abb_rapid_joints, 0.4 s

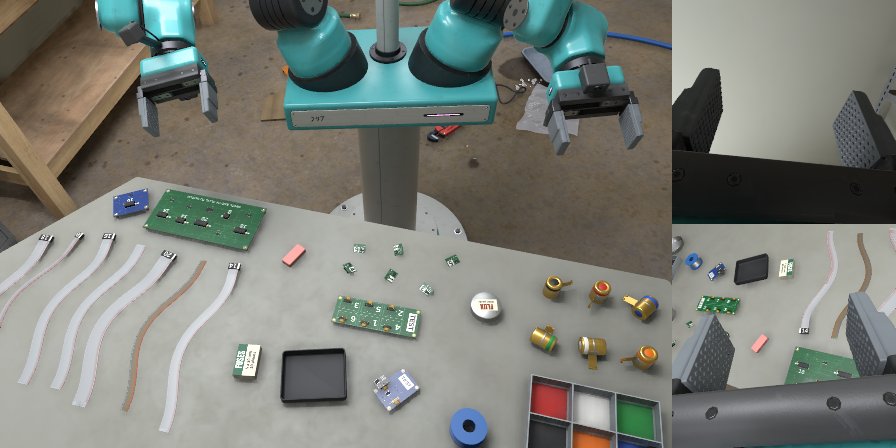R joints 25 1 136 125 32 25, 474 -322 262, 91 18 -37, 14 -98 -14, 87. L joints -7 12 141 19 -52 149, 526 292 246, 96 7 -27, -6 100 3, 86. Camera 1103 1 817, -60 -10 -79, -5 99 -9
T_ROB_R: MoveAbsJ [25.4,1.4,135.5,125.3,32.1,24.9], vmax, fine, tool0;
T_ROB_R: g_MoveTo 87.3;
T_ROB_L: MoveAbsJ [-6.6,12.2,141.3,19.5,-51.6,148.6], vmax, fine, tool0;
T_ROB_L: g_MoveTo 86.4;

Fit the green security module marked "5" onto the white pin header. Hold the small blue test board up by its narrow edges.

T_ROB_R: MoveAbsJ [18.3,9.5,128.6,118.3,28.8,31.7], vmax, fine, tool0;
T_ROB_R: g_MoveTo 71.0;
T_ROB_L: MoveAbsJ [-6.8,13.5,139.2,12.9,-36.8,135.3], vmax, fine, tool0;
T_ROB_L: g_MoveTo 43.9;
